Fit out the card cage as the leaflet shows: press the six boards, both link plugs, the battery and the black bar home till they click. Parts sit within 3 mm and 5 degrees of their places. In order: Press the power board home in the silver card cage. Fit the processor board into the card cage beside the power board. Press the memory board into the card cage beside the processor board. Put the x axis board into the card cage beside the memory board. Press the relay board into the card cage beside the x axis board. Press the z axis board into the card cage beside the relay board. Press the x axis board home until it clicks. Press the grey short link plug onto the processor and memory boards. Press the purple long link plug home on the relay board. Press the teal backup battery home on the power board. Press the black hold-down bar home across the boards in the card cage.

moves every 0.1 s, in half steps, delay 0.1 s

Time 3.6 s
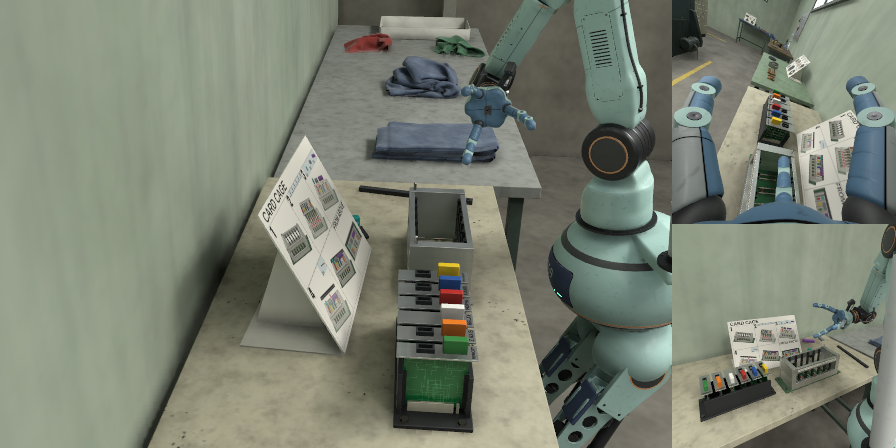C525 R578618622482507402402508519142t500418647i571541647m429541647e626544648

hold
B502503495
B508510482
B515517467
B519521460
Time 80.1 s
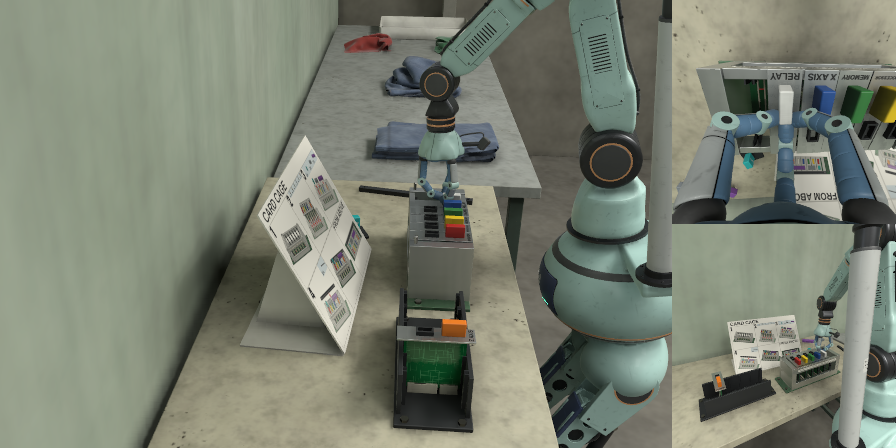C525 R561666645507599493444498417003t500489641i508510642m498504638e617544633

R506506495
R505496496
R505496496
R505496496
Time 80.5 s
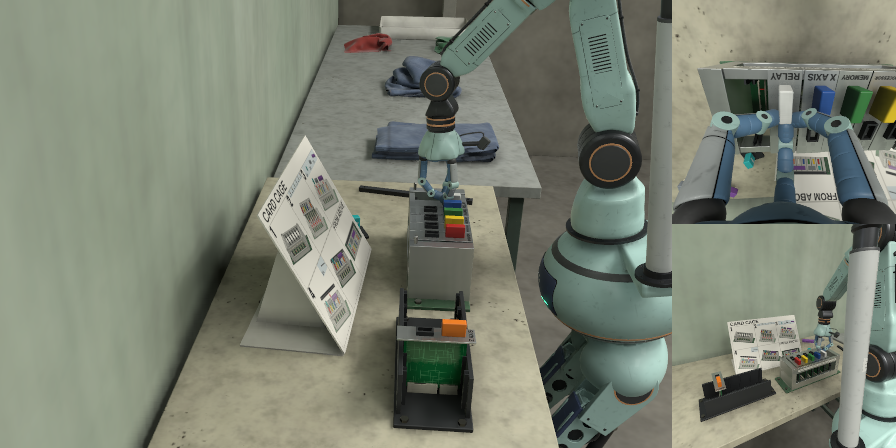C525 R561666645507600494444499417003t500488641i507510642m498504639e618544632

hold
Rt500533473m532479459
R505498496t500526481i468477466m527483471
R505500496t500510495i487491491m511493492
Rt500499500i501500500m499500500
R505502496t500497500i502501500m498502500
Ri502501500
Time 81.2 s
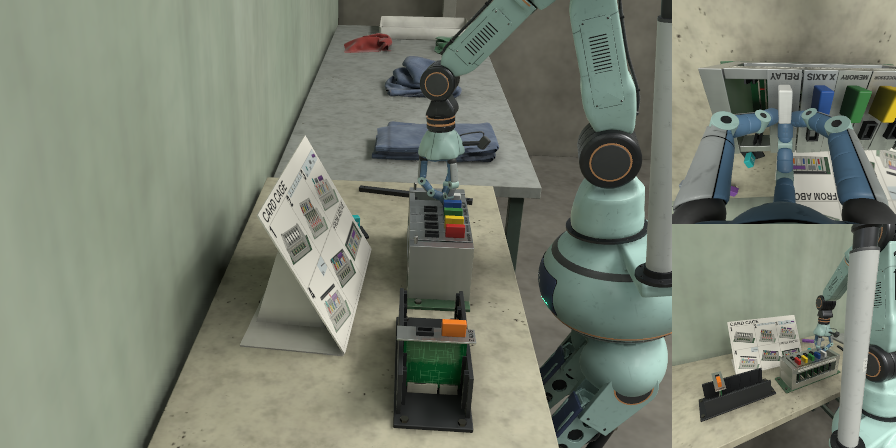C525 R562665645507600494444499417007t500485642i508510643m496504640e618543632

Rm499501500
R504498498
R504482498i503501501
R501462496i504501501m501500500
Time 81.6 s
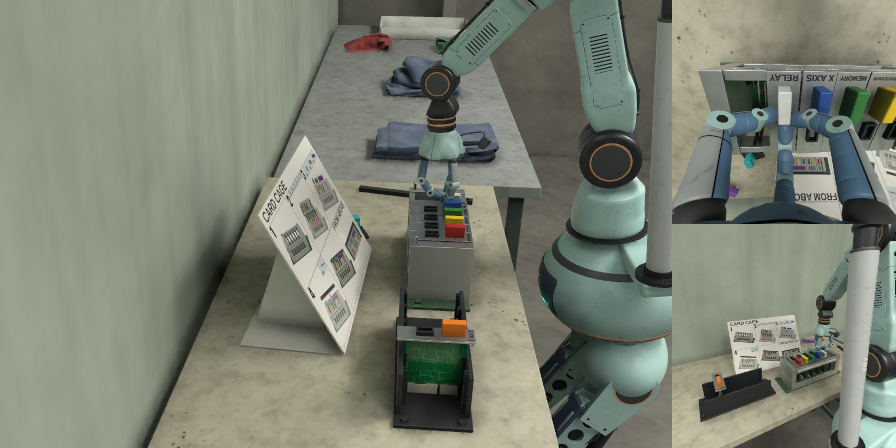C525 R562664645508600494444499417010t500484642i509511643m493506640e620543632

R499438482
R495428464t500500501i503501501m496502502
R491450430502500501500t500497503i506500502m491504504
R488480402t500495504i507500502m489505505
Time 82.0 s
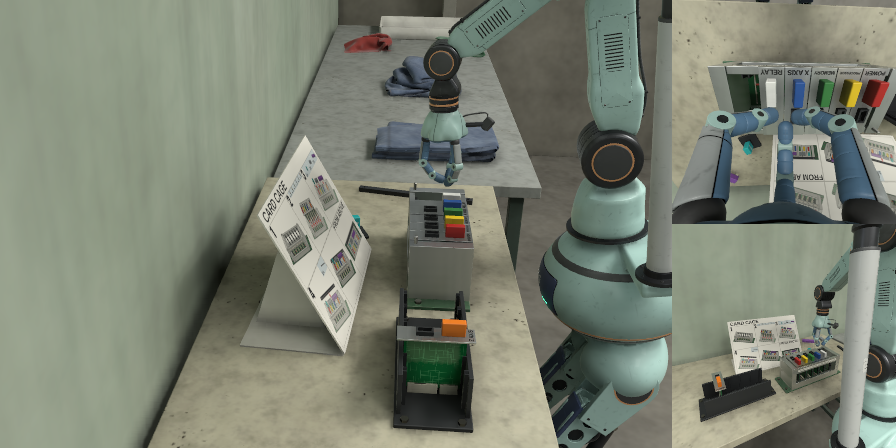C525 R561651636507600495444500417014t500483643i513512644m491507642e629541629

R486496388500500503500t500494503i506500502m490504504
R486500388i504500502m493503503
R487502383499502502500t500497501i503500501
R487502383499502502500
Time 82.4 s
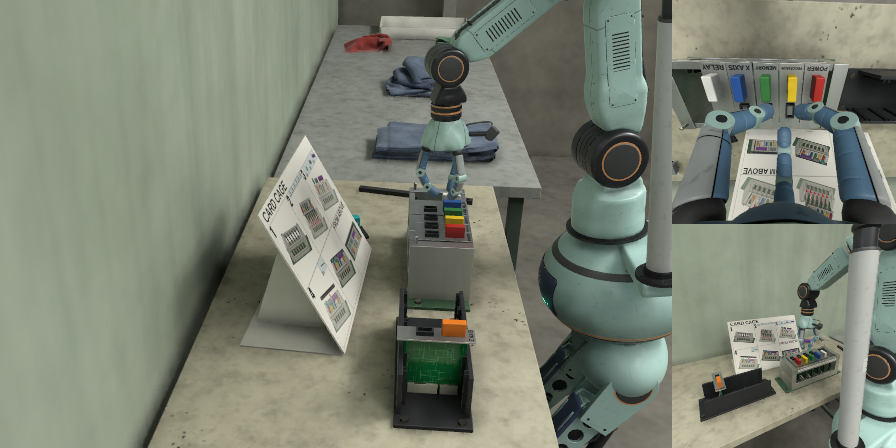C525 R558651612505600497443500418028t500478646i519512646m481511646e627542628

R486502385500500503500m498501501
R486502385
R486502385499500502500
R486502385499502502500
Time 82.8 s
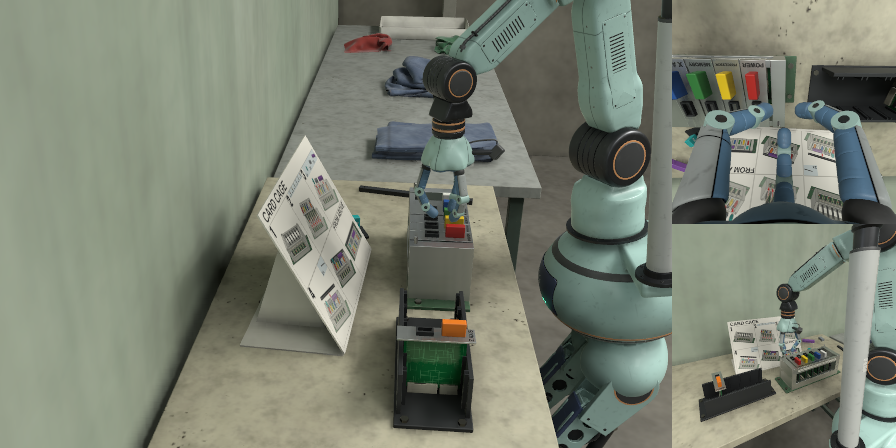C525 R555651587504600498443501418030t500477646i520512646m480512647e619543623

R487502383
R487502383499500502500
R486502385500500503500
R485502382
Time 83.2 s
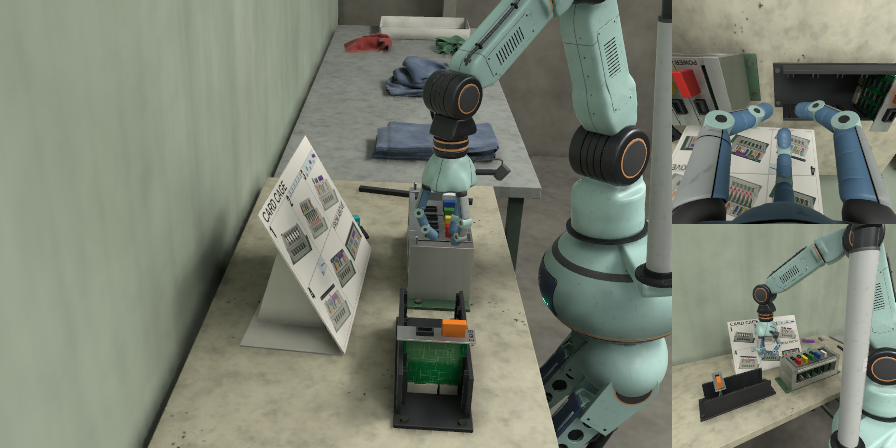C525 R552651562503600499443501418030t500477646i520512646m480512647e609547612

R486502385499500502500
R486502385500500503500
R486502385
R487504386499502502500
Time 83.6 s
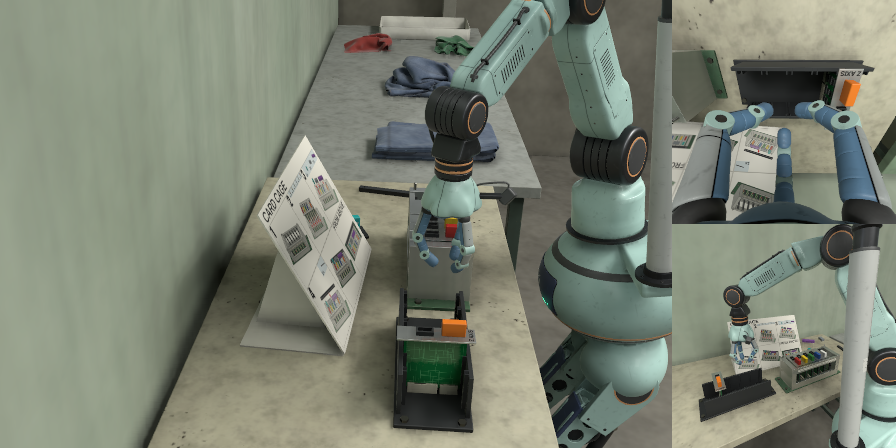C525 R549651537502600500442501418031t500477646i520512646m480512647e602555597

R487512396498502503500
R487522409499500504500
R491530440
R498532470
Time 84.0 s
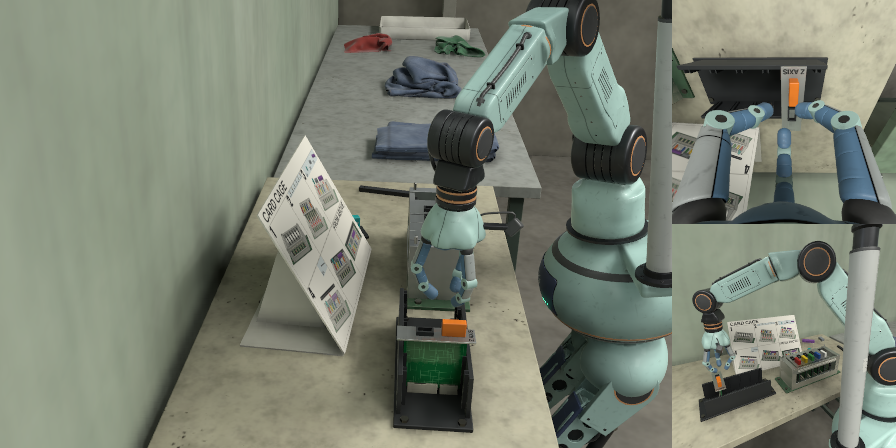C525 R547655518500600501442501419031t500477646i520512646m480512647e597565584

R499522492
hold
hold
hold
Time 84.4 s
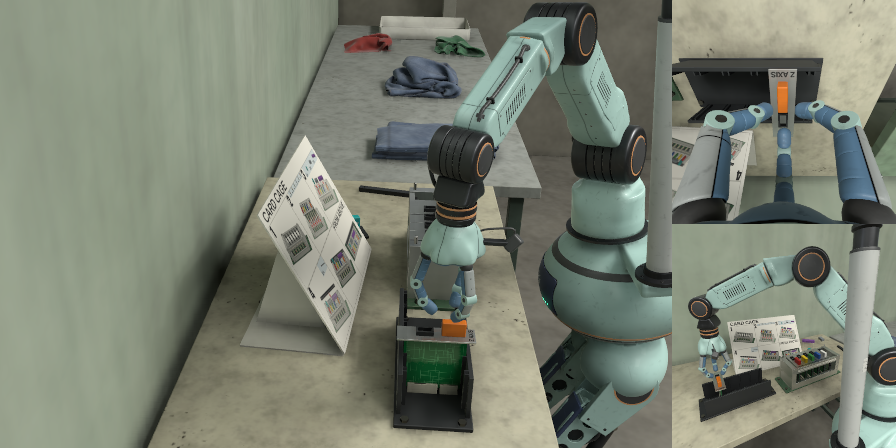C525 R547658517500600500442500419031t500477646i520512646m480512647e596566582

R502514501
R500528503m501499500
R500534503t500508497i489494495m511493495
R502530501t500502500i498499500m502498500
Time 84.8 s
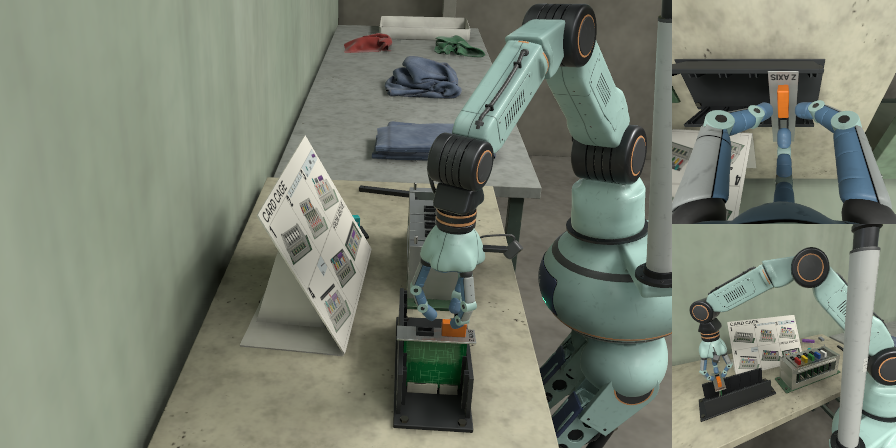C525 R547663517500600500442500419027t500478646i518511646m482511646e596567582

R500518500t500512495i485492493m515491492
Rt500497502i503502502m498501502
Rt500497502i504502502m496503502
R500500500t500503499i496497498m504498498
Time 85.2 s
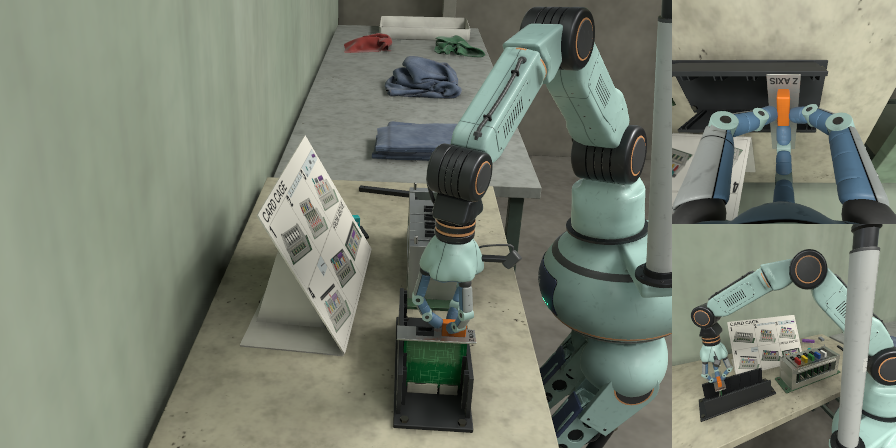C525 R547665517499600500442500419021t500480646i516509646m485509646e595568581

Rt500524486i471483479m528484479
Rt500538471i457475455m543475454
Rt500537470i460476453m540477454
Rt500533474i464477460m535480462
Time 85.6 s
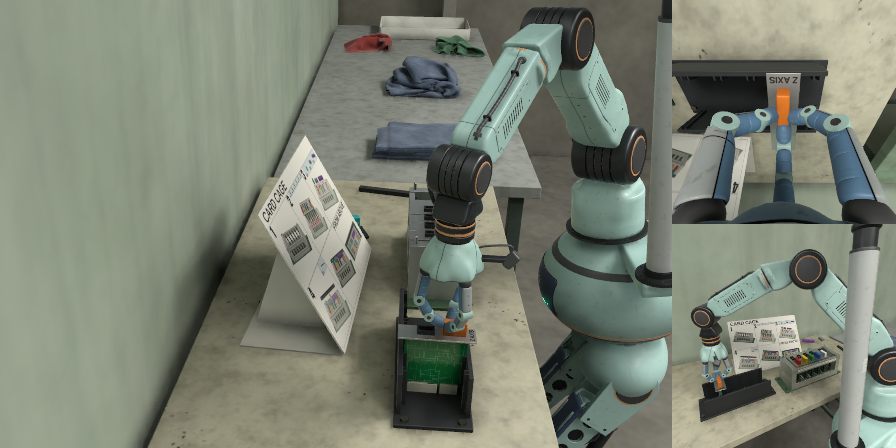C525 R547665517500600500442500419008t500486643i510507643m492505642e595568581

Ri463476458m535480462
Rt500533474i462476457m535479461
Rt500534473i462475456m536479460
Rt500535472i462475454m537479458
Rt500535471i461475453m537478457
Rt500536470i461474451m537478455
R502498501i460474450m538478454
R504498501
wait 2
R503478500
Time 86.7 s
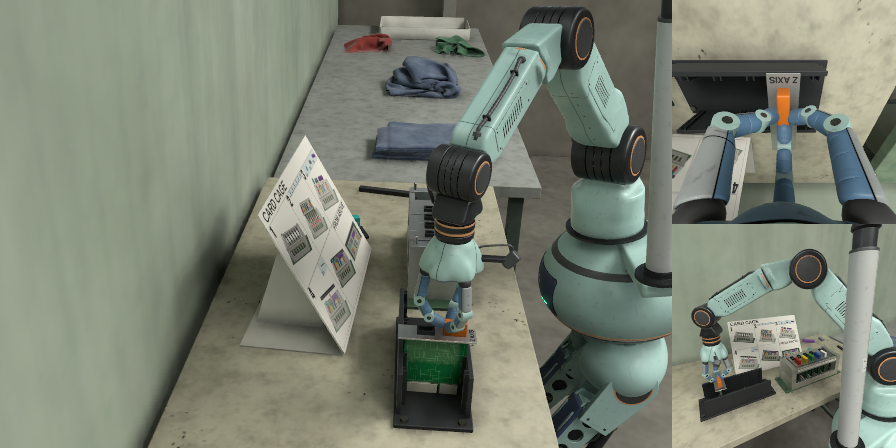C525 R547665517500600500442499419007t500486643i510507643m492505642e595567581

R503452500
R502422501
R502402501i461473449m538478455
R500388500m536479457
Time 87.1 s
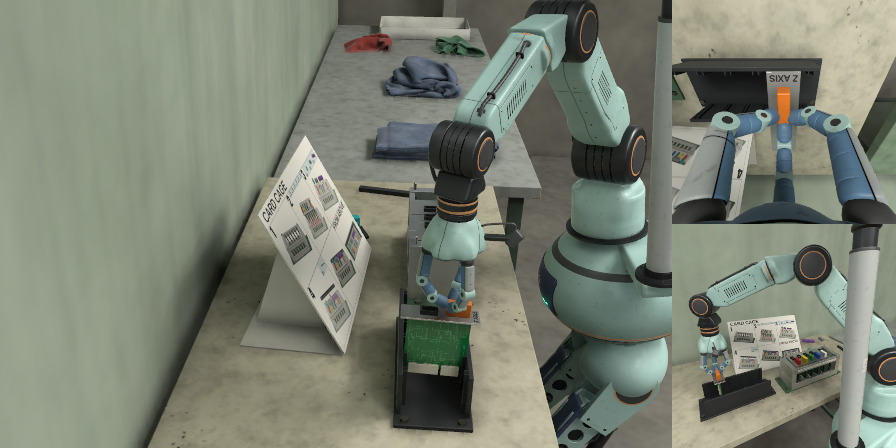C525 R547650517500600499442499419006t500487643i509508643m494504641e598564585

R501388506
R503398525501500498500m534480459
R505414552
R508448585
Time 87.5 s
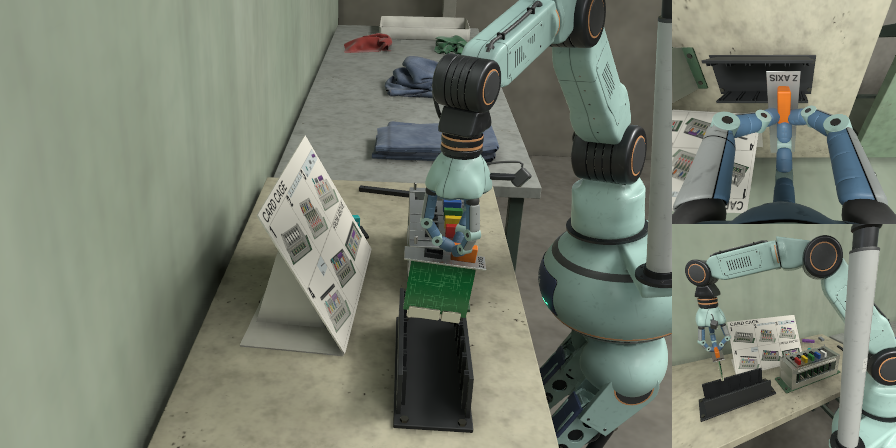C525 R548628523500600500442500418005t500487643i510507643m495503641e602558591

R512480608498500499500t500536470i461472448m534480460
R513498617
R513500617500500497500
R514500615
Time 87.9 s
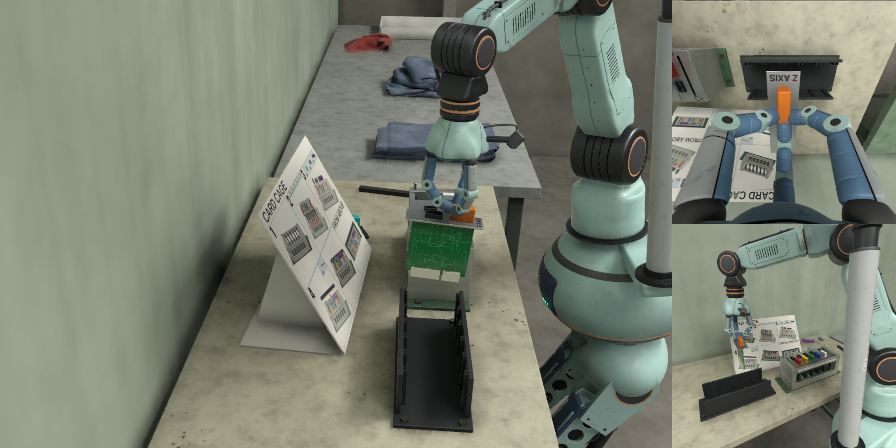C525 R551626550501600498442499418005t500487643i510507643m495503641e610548609

R513498617t501536469i462471447m534480461
R513498617501500498500
R513498617500500497500
R513500617m533481463
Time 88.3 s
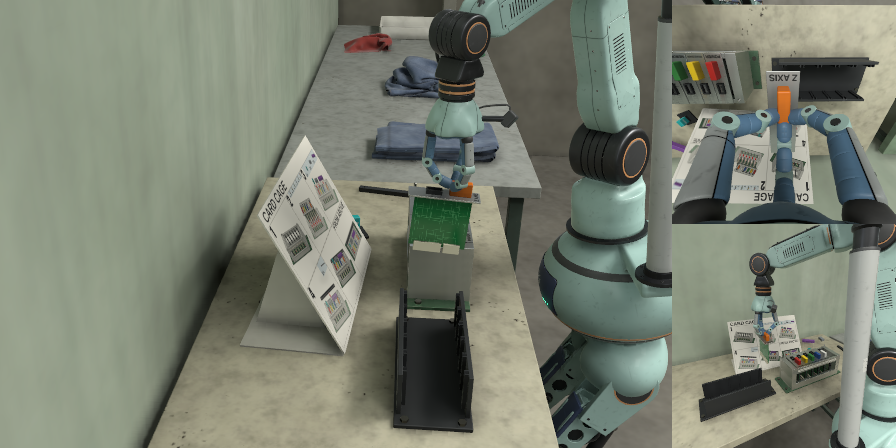C525 R554626576502600497442499418005t500487643i510507643m495503641e621543623

R513500617501500498500
R513498617501498498500
R513498617500498497500i461471446
R512498615
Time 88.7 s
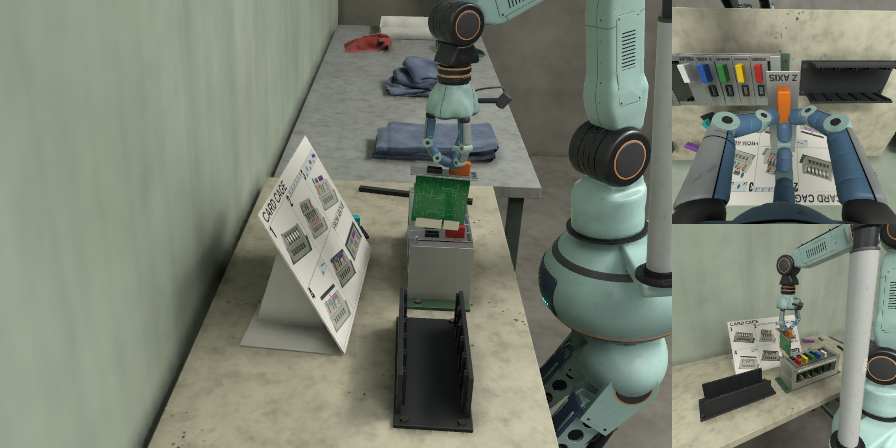C525 R557626601504600496443499418005t500487643i510507643m495503641e633541630

R512498618t501537468i461471445m532481464
R512498615501500498500
R512500618
R511500620502500497500t501537468m532481465
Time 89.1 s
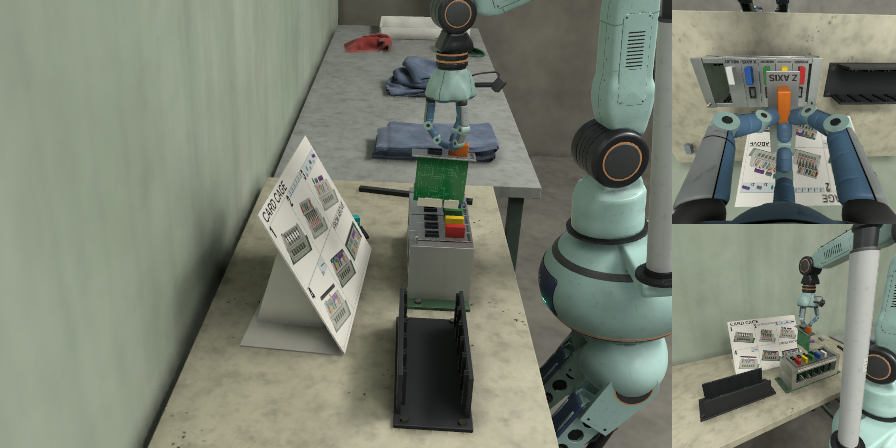C525 R560626627504600495443498418005t500487643i510507643m495503641e641540630

R512500618
R510500614501500498500
R510506604t501537468i462470444m532482467
R507522579501500498500
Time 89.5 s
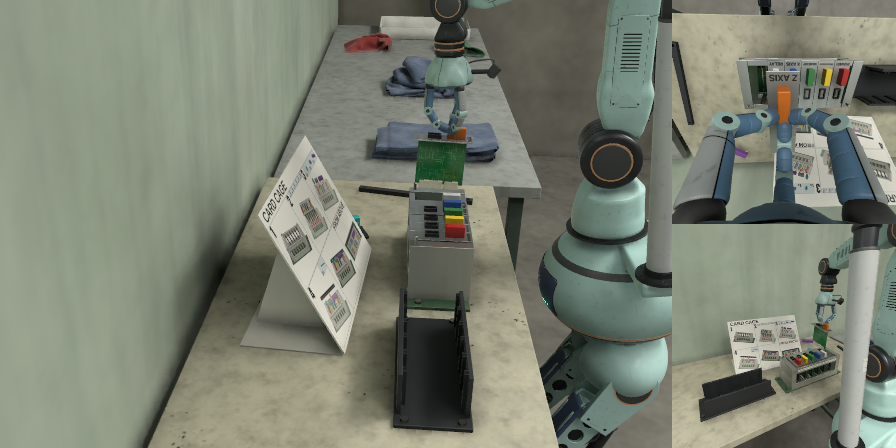C525 R563627650505600494443498418005t500487643i510507643m495503641e640540626

R505538552
R501544528
R498540509
R500524500t501537467i461470443m531482468
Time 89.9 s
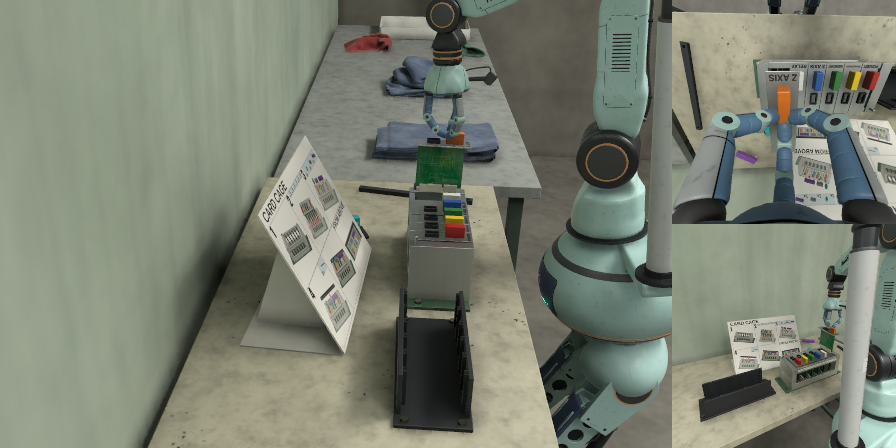C525 R563635655506600495443499418005t500487643i510507643m495504641e635541627

hold
R500500500
hold
Rt501537467i462470442m530482469
hold
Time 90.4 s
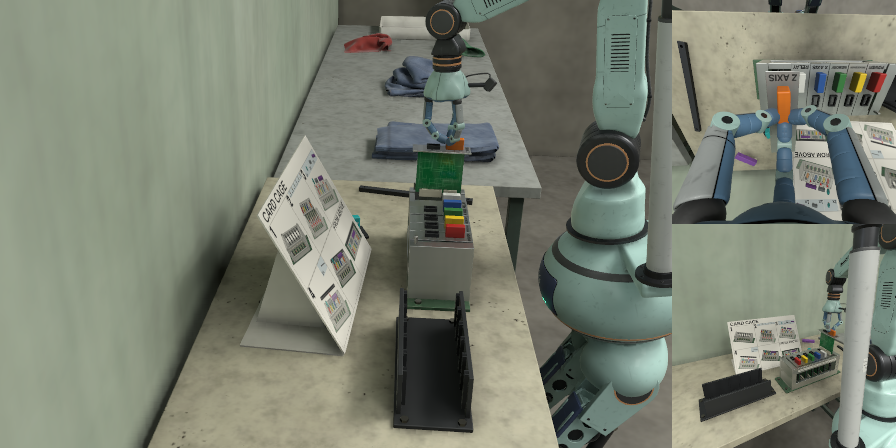C525 R563636655506600495443499418005t500487642i510507643m495504641e634541628

R498500499
hold
Rt501537467i462470441m530483471
Rt501538467
Rt501538467
Rt501538466i462470440m529483471
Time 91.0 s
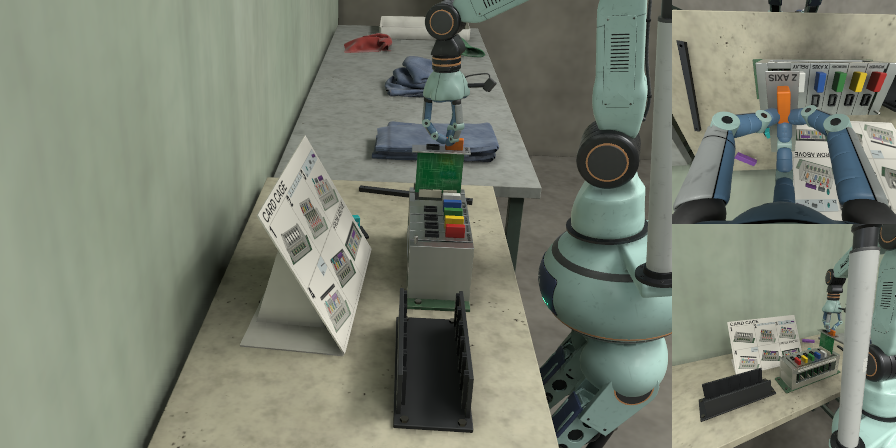C525 R563636655506600495443499418005t500487643i510507643m495504641e634541628

R499502502498500499500t501538466
R499508502498502496500t501538466
R497512500t501538467
R497516500t501538467
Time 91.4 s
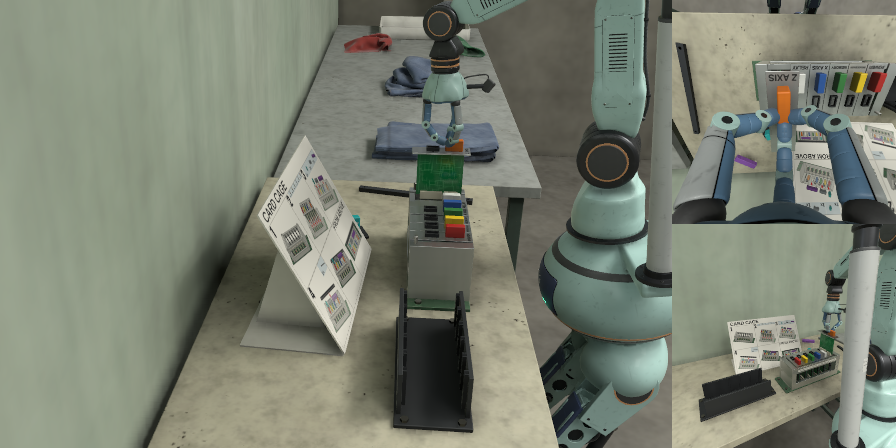C525 R563638655508600494442500419005t500487643i510507643m495504641e632541628

R500518500t501538467i461470440m529483472
R503518500t501538467
R500514500t501538466i461470439
R500508500t501538466
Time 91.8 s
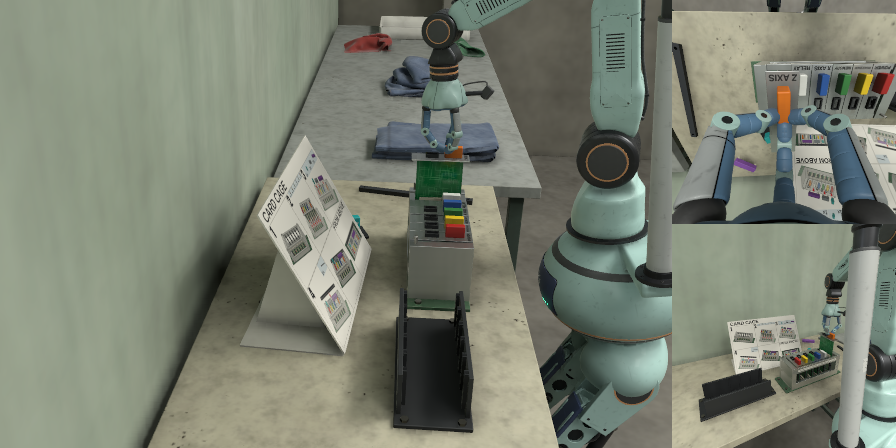C525 R563642655508600494442500418005t500487642i510507643m495504641e631541629

Rt502538466
Rt502538466
R500498500t502538466
R500512500t502538466m528483473
R500538500t502538466
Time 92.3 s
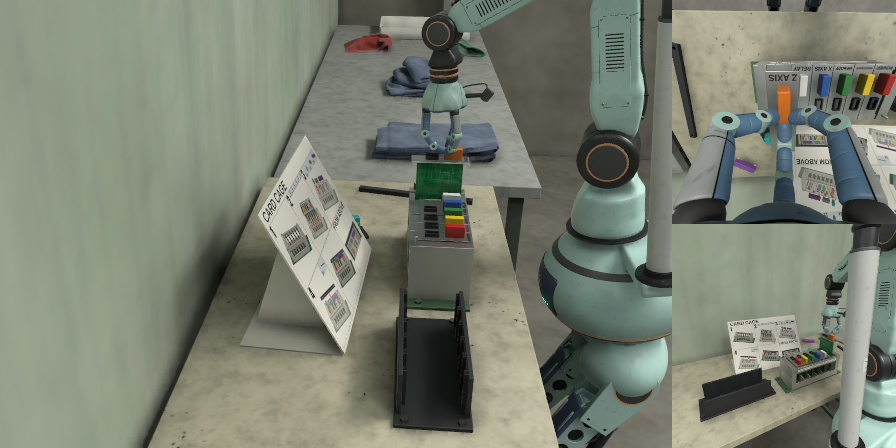C525 R563642655507600494442500418005t500487642i510507643m495504641e630541629

R500560500t502538466
R500566500t502538466
R502564501t502538466i461470438
R502558501t502537466
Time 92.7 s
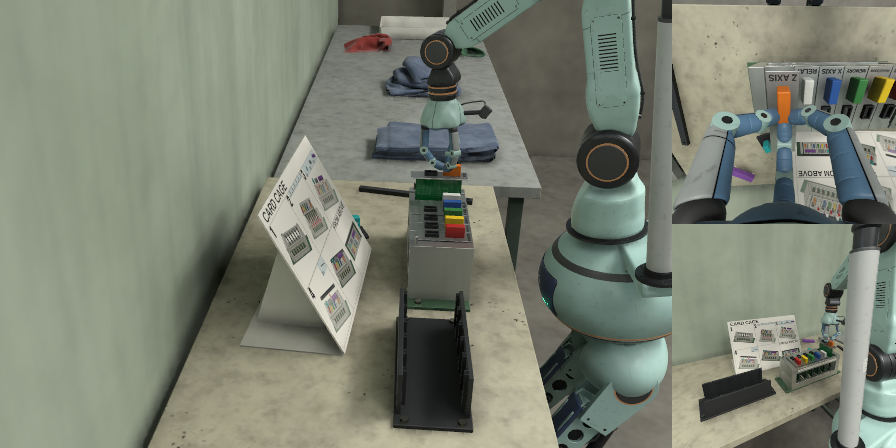C525 R563657655508600494442500418005t500487642i510507643m495504641e623542632

R500548500499500502500t502537466
R500538500t502537467
R500528500t502537468m528483474
R501522498t502535470i462470442
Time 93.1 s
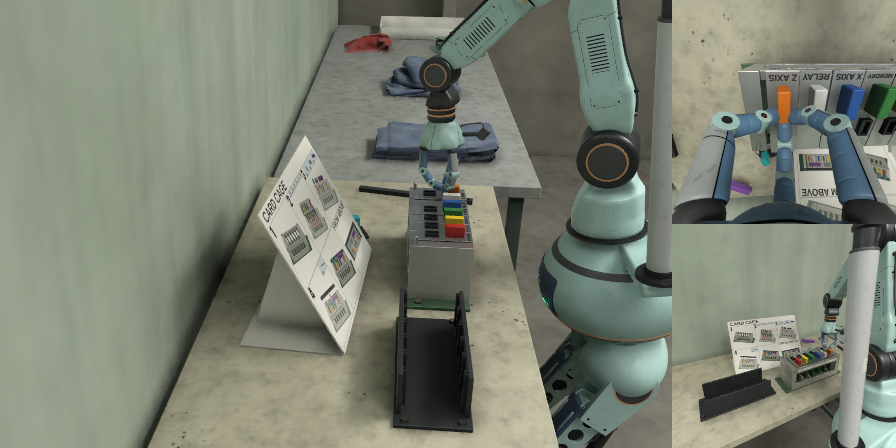C525 R563664655507600494442499418005t500487642i510507643m495504641e618544634

R501528498t500535471i460475451m535479454
R500534500
R501534498
Rt500534472m533479459
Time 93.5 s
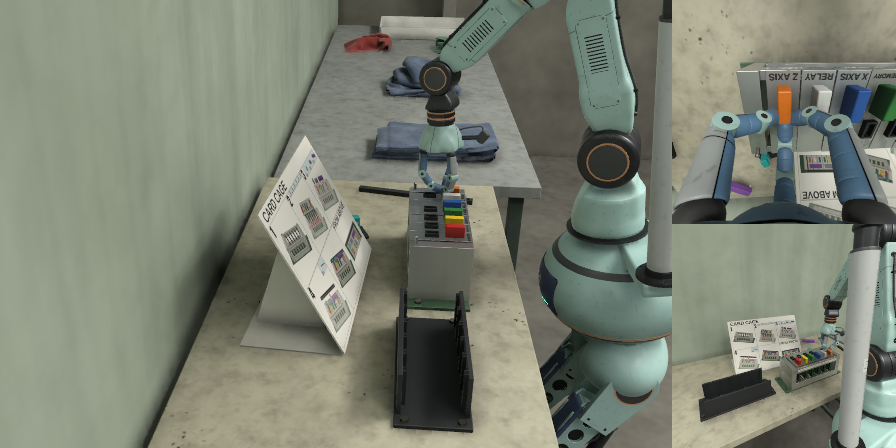C525 R562666655507600493442498418003t500488641i509509642m498503638e616544635

hold
hold
R505522496
R505514496
R505504496
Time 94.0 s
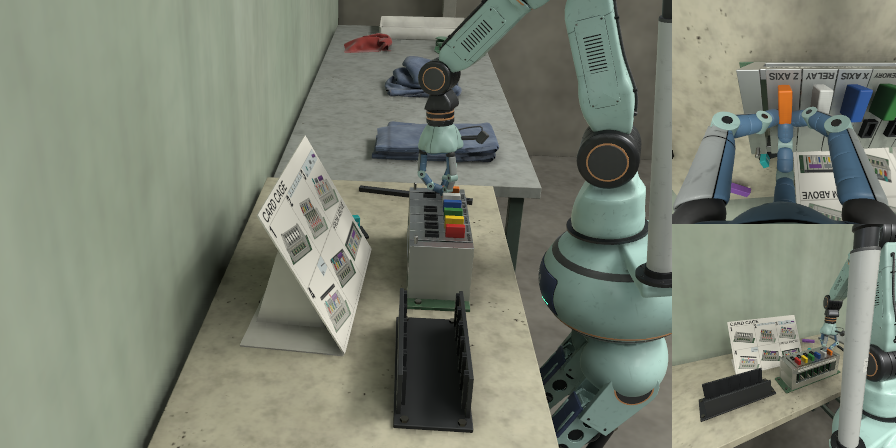C525 R562666655507599493443498418003t500488641i509509642m498503639e617544635

R505496496
R505494496
hold
hold
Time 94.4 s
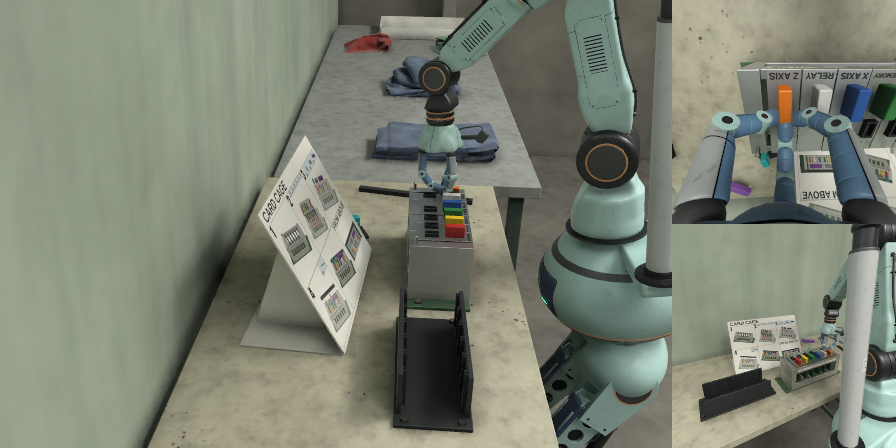C525 R562665655507600494442499418003t500488642i508509642m498503639e617544634

R505498496t500519488i476483480m520487482
R505500496t500501500i499500500m501500500
R505502496t500498500i501501500m499501500
Rt500497500i502501500m497502500
R504502498
R504498498
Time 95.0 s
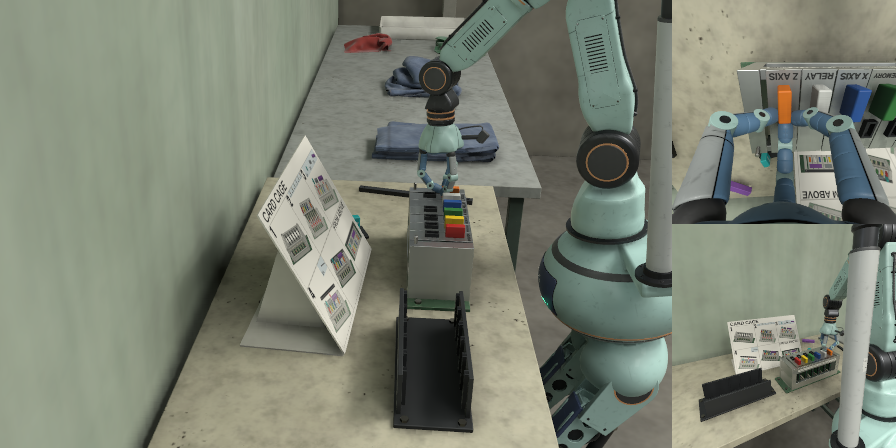C525 R563665655507600494442499418009t500484642i509511643m495505640e617544634

R501484498i503500500
R501466498
R501450493t500501499i501500500m502499500
R501444483502500501500t500499500i503501501m495502502
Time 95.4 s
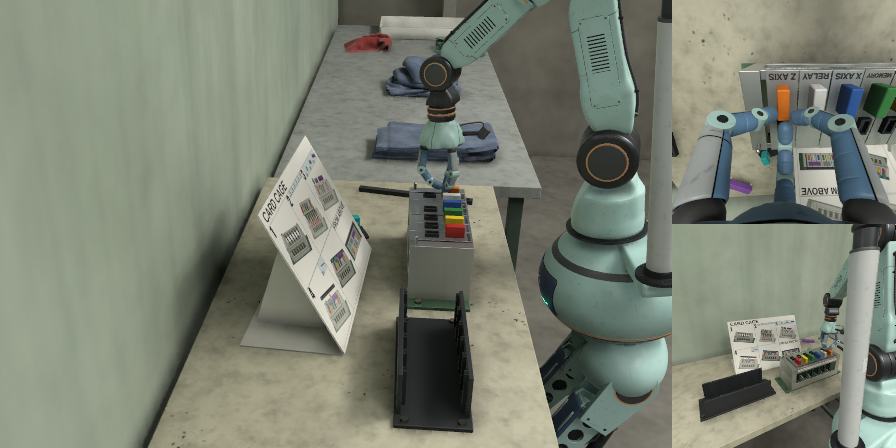C525 R563660655507600494442499419011t500484642i512511643m494506640e622543632

R499460459505500504500t500497502i505501502m491504504
R500482434507500508500t500494504i507501503m488505505
R499496423507500508500i506501503m490505505
R498502428507500508500t500496502m493503503
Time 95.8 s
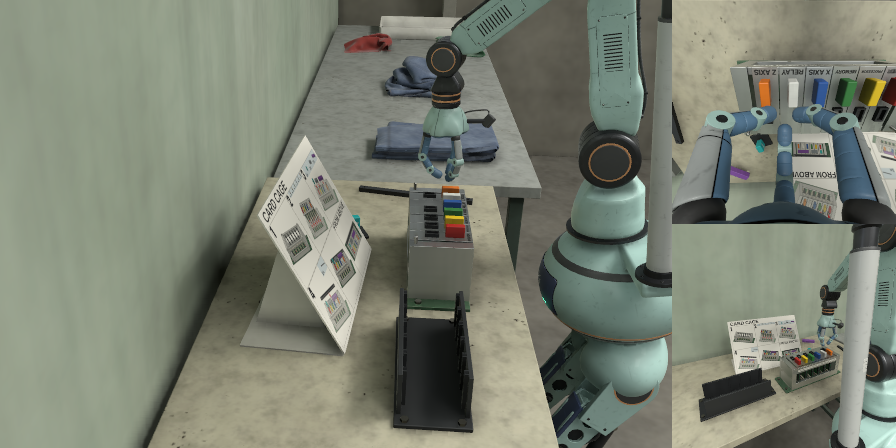C525 R563653644503600498442500419023t500480645i517512645m485509644e631541629

R499512449504500505500t500497501i503500501
R499520472499500504500
R500516487499500502500
hold
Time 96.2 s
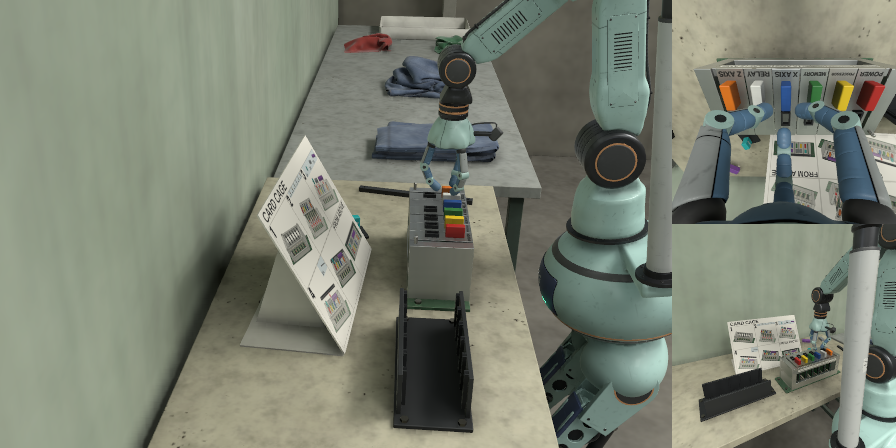C525 R562656634499600500442500419031t500476646i520512646m480511646e632541629

hold
hold
R500516503
R500532503t500503500i497499500m502499500
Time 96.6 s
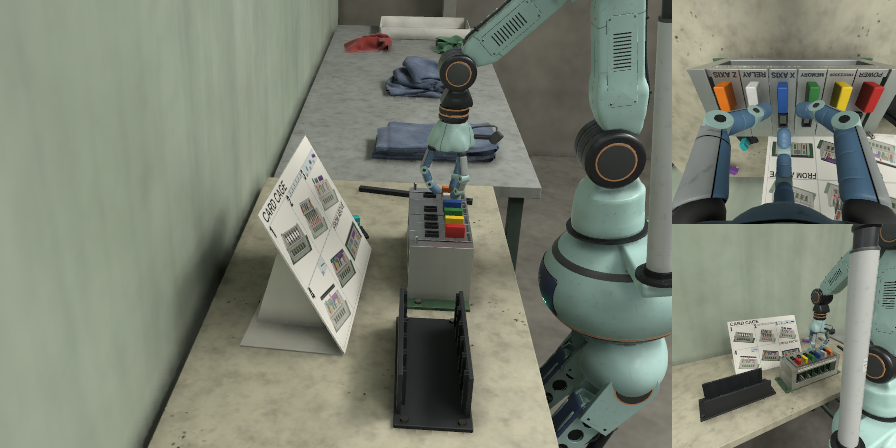C525 R563658635499600500442500419031t500476646i521512646m480511646e631541629

R500536503t500510496i487493494m512493495
R500528500t500503500i498499500m502499500
R501518498t500511495i485491492m514492493
Rt500520489i475485482m524486483
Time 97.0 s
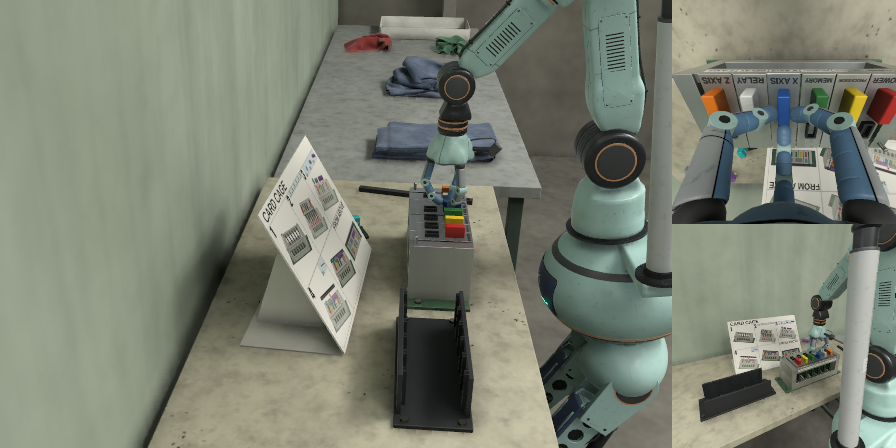C525 R563664635500600500442500419013t500484644i512507643m488507643e626542629

Rt500517492i479488487m520489487
Ri482489489m517490489
Rt500526484i470482474m529483475
Rt500534473i462477457m537478459
R499496502t500534472i461476455m538478457
R500494503t500534471i461476453m538478456
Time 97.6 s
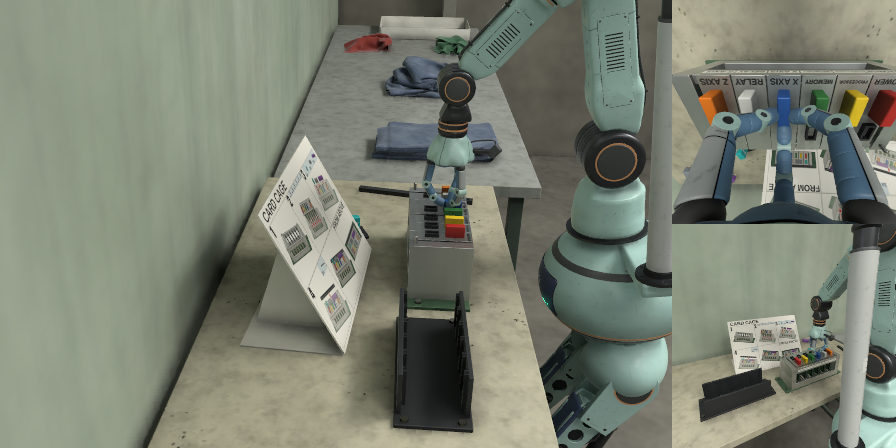C525 R563664635500600500442500418009t500487643i511507643m491506642e626542629

R502492501t500534471i460476452
R500494500t500535470i460475450m538477454
hold
hold
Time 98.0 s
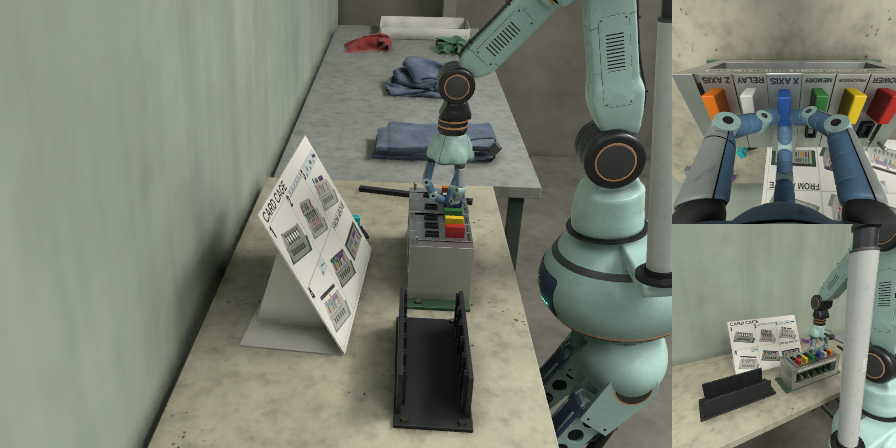C525 R562663635500600500442500418008t500487643i510508643m492506642e627541629

hold
R502494501
R500490500
R500498500t500534471i461473450m537477455
R500510500
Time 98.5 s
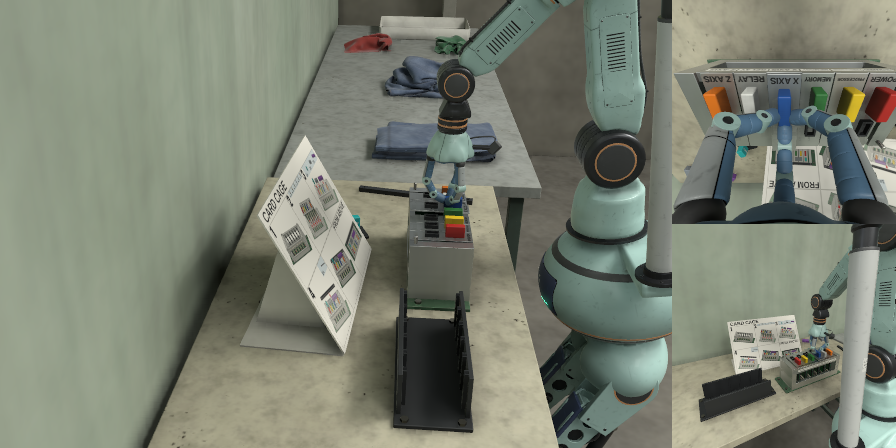C525 R562662635500600500442500418008t500487643i510508643m492506642e627541629

R502518501
R502522501
R502524501
R503528500i462472449m536478457
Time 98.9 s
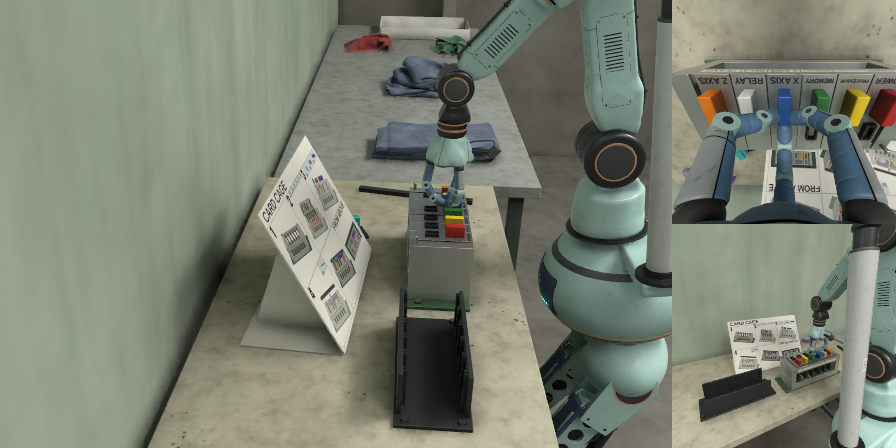C525 R562665635500600500442500418007t500488642i509509643m493505641e625542630

R503534500i462474451m536478455
R503538500
R504538498503502500500
Ri463473452m535478459
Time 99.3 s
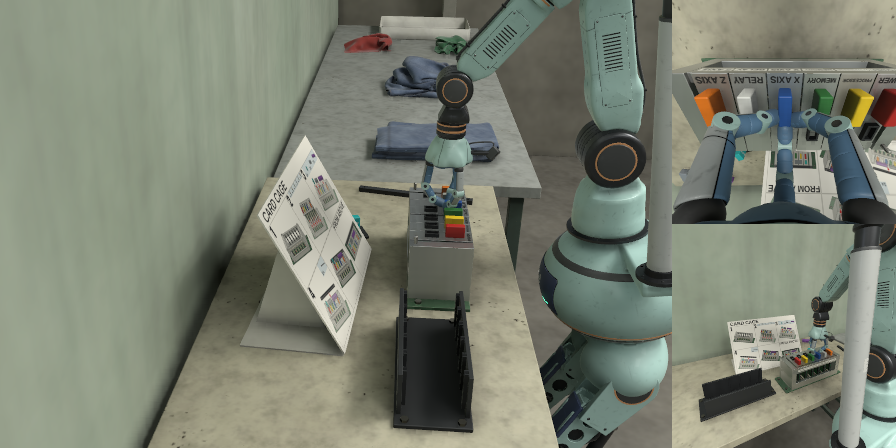C525 R562665635499600498443498418005t500488641i507510642m494505639e624542630

hold
hold
R505524496
R505514496
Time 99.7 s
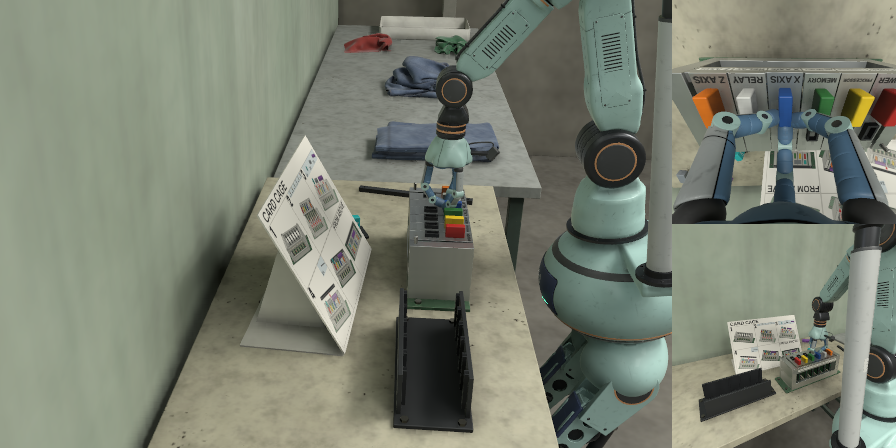C525 R562666635499600497443497418005t500489641i507510642m494505639e624542630

R505502496
R505492496
R508492496
R507492498
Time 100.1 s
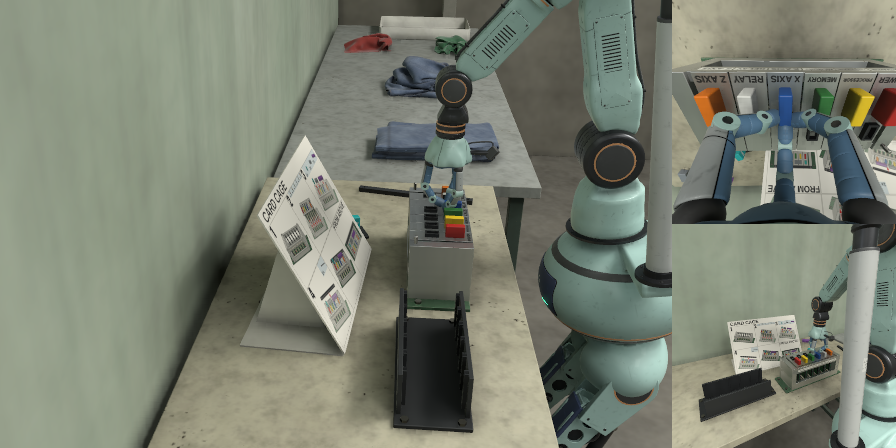C525 R562665635499600498443498418005t500488642i507510643m494505640e625542630

hold
hold
R507496498t500519488i477483479m521487482
R507500498t500501500i499500500m501500500
Rt500498500i502501500m499501500
